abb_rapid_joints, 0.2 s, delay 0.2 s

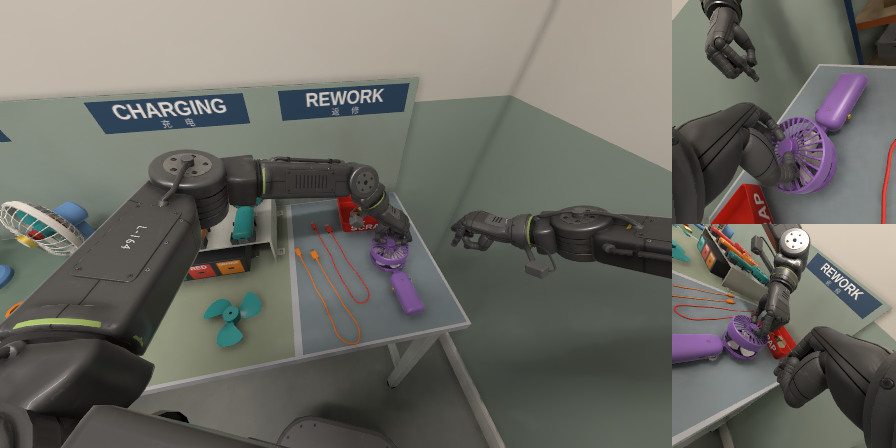R joints 124 56 -147 108 -5 15 96, 524 -188 116, 18 27 -95, 51 79 32, 0, tips 18 37 68, 15 40 104, 5 36 62, -8 33 56, -19 33 50. L joints 91 18 -104 78 117 -45 -40, 534 -51 68, 0 0 -100, -4 100 0, 10, tips 14 -23 91, 15 -53 92, 5 -38 53, -9 -36 47, -18 -35 43. Torso joints 658. Base. Camera 134 14 530, 69 13 -71, 19 -98 0
T_ROB_R: MoveAbsJ [123.5,56.2,-146.7,107.6,-4.8,15.2,95.7], vmax, fine, tool0;
T_ROB_R: g_MoveTo 0.0;
T_ROB_R: Set_thumb [17.8,37.0,67.6];
T_ROB_R: Set_index [14.5,39.5,104.4];
T_ROB_R: Set_middle [5.1,36.1,62.1];
T_ROB_R: Set_ring [-8.3,33.4,56.0];
T_ROB_R: Set_little [-18.6,32.5,50.1];
T_ROB_L: MoveAbsJ [90.6,17.8,-104.4,77.9,117.1,-44.9,-40.3], vmax, fine, tool0;
T_ROB_L: g_MoveTo 10.1;
T_ROB_L: Set_thumb [14.1,-22.8,91.1];
T_ROB_L: Set_index [14.6,-53.3,92.1];
T_ROB_L: Set_middle [5.4,-37.8,52.5];
T_ROB_L: Set_ring [-8.9,-36.1,47.2];
T_ROB_L: Set_little [-18.3,-35.1,42.8];
Set_torso [657.6];
Set_base [0.0,0.0,0.0];

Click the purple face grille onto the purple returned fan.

T_ROB_R: MoveAbsJ [123.5,56.2,-146.7,107.5,-4.8,15.2,95.7], vmax, fine, tool0;
T_ROB_R: Set_thumb [17.8,36.7,67.3];
T_ROB_R: Set_index [14.2,40.5,105.1];
T_ROB_R: Set_ring [-8.3,33.4,55.9];
T_ROB_R: Set_little [-18.8,32.5,50.5];
T_ROB_L: MoveAbsJ [88.6,17.0,-104.5,76.1,116.6,-44.3,-41.6], vmax, fine, tool0;
T_ROB_L: g_MoveTo 0.0;
T_ROB_L: Set_thumb [14.0,-27.3,88.9];
T_ROB_L: Set_index [15.7,-46.7,89.3];
T_ROB_L: Set_middle [5.4,-37.8,53.5];
T_ROB_L: Set_ring [-8.6,-36.0,47.0];
T_ROB_L: Set_little [-17.7,-34.4,43.3];
Set_base [-0.1,0.0,0.0];
